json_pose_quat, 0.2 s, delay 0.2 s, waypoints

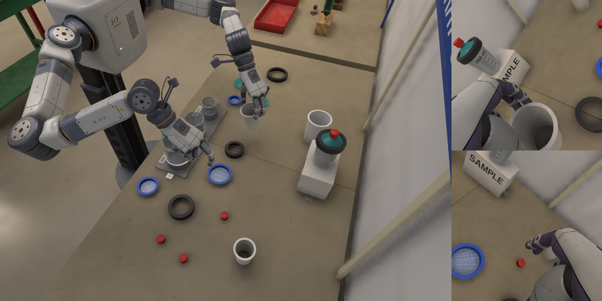R 580 -350 1093, 0 0 -100, 100 0 0, 96, tips 15 -10 124, 24 104 125, 6 104 126, -10 40 66, -21 39 60. L 658 -69 1061, 1 0 -100, -84 54 -1, 65, tips 15 -6 125, 24 -87 126, 6 -85 125, -10 -41 60, -22 -40 54. Base. Camera 867 -770 1731, -25 57 -78, 92 39 -1
{"right": {"position": [0.580, -0.350, 1.093], "rotation": [0.002, -0.706, -0.708, 0.000], "gripper": 0.096, "thumb": [0.015, -0.010, 0.124], "index": [0.024, 0.104, 0.125], "middle": [0.006, 0.104, 0.126], "ring": [-0.010, 0.040, 0.066], "little": [-0.021, 0.039, 0.060]}, "left": {"position": [0.658, -0.069, 1.061], "rotation": [0.002, -0.477, 0.879, -0.002], "gripper": 0.065, "thumb": [0.015, -0.006, 0.125], "index": [0.024, -0.087, 0.126], "middle": [0.006, -0.085, 0.125], "ring": [-0.010, -0.041, 0.060], "little": [-0.022, -0.040, 0.054]}, "base": [0.000, 0.000, 0.000]}

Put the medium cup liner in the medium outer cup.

{"right": {"rotation": [0.002, -0.706, -0.709, 0.000], "ring": [-0.010, 0.040, 0.065]}, "left": {"position": [0.604, -0.089, 1.082], "rotation": [-0.002, -0.462, 0.887, 0.002], "gripper": 0.050, "thumb": [0.016, -0.011, 0.125], "index": [0.023, -0.083, 0.126], "middle": [0.006, -0.083, 0.125], "ring": [-0.009, -0.040, 0.061], "little": [-0.021, -0.040, 0.054]}}
